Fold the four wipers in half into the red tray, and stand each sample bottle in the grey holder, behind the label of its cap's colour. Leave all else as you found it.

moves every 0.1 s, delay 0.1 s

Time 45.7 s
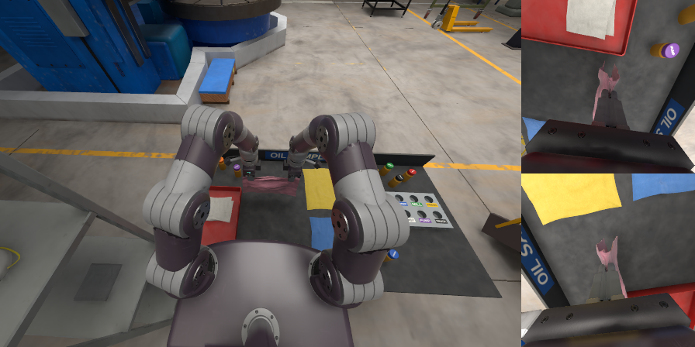C554 R538671360500600500495500400003e544561314 L491671362500600500506500600003e477560319

hold
hold
hold
hold
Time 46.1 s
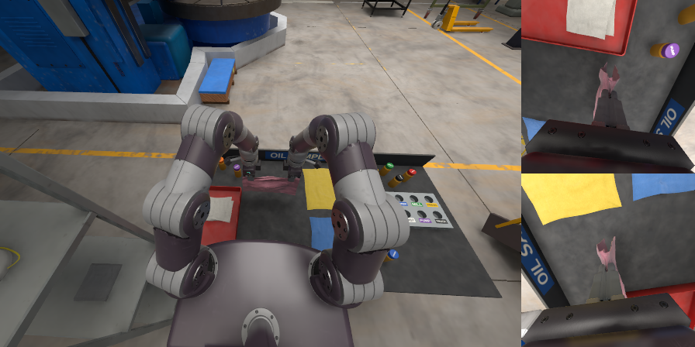C554 R538671360500600500495500400003e544561314 L491670362500600500506500600003e477560319

hold
hold
hold
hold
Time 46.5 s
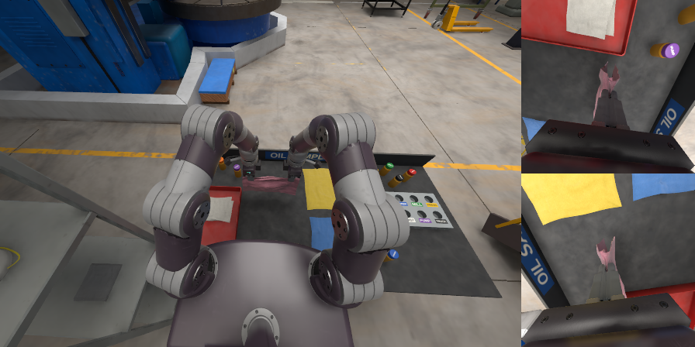C554 R538671360500600500495500400003e544561314 L491671362500600500506500600003e477560319

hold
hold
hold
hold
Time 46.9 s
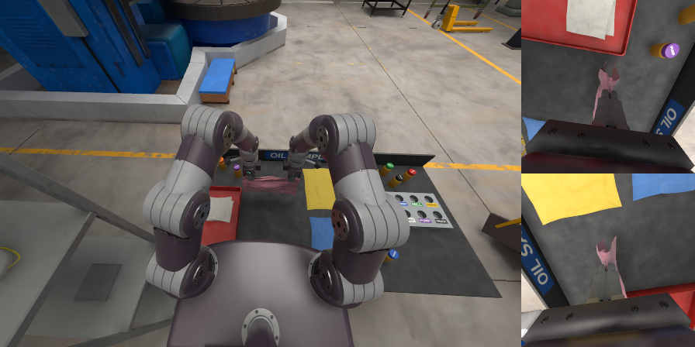C554 R538671360500600500495500400003e544561314 L491671362500600500506500600003e477560319

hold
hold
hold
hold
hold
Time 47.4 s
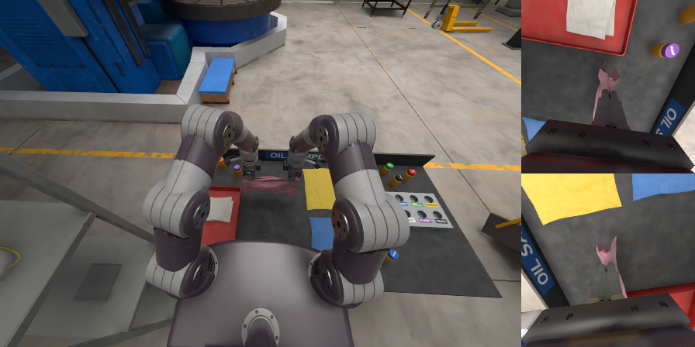C554 R538671360500600500495500400003e544561314 L491671362500600500506500600003e477560319

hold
B499501500
B494508500
B485519500
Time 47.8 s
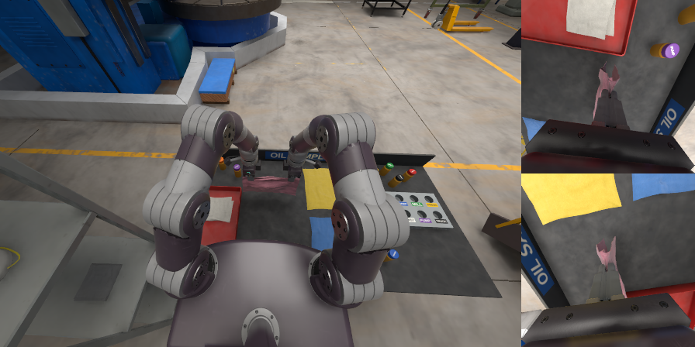C555 R537671359499600500495500400003e543561314 L490671361499600500506501600003e476560318

B475531500
R495496495 B468539500
B466543500
B467542501
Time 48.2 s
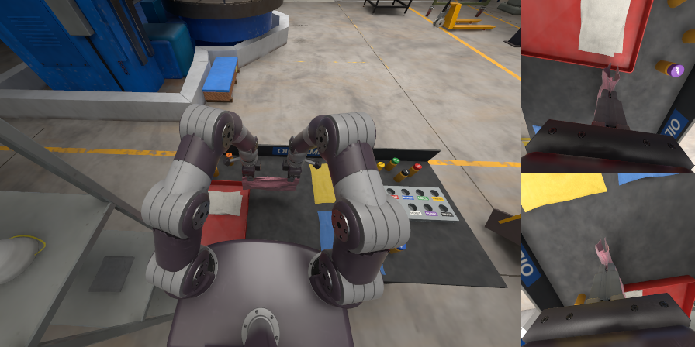C554 R538670359500600500495500400003e544560314 L491670361500600500506500600003e477560319

B471537501
B478527500
L502501502500499501500 B488515500
hold
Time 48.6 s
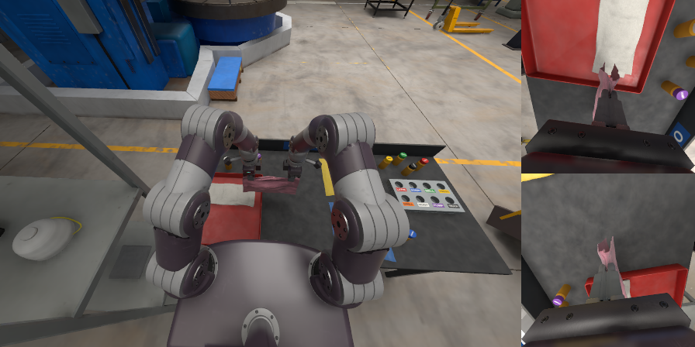C554 R539670360500600500495500400003e546561316 L492670363500600500505500600003e479561320

hold
L501500500
L498499498
hold
